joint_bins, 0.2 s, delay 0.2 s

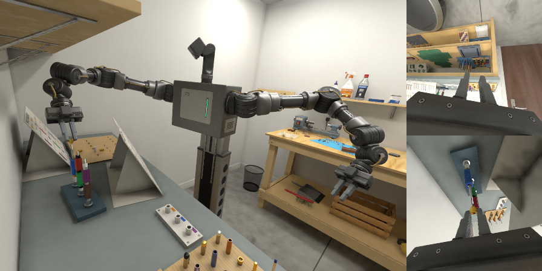R joints 101 30 -100 67 -59 36 56, 668 -167 1095, 7 61 -79, -99 12 0, 15. L joints 71 131 -110 88 -35 51 27, 94 701 975, 59 -32 -74, 54 84 7, 22. Torso joints 770. Base. Camera 917 616 1341, -79 -55 -28, -59 80 9

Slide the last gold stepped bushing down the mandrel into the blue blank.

127 128 128 128 129 128 127 22 128 128 128 128 128 128 128 52 128 128 128 128
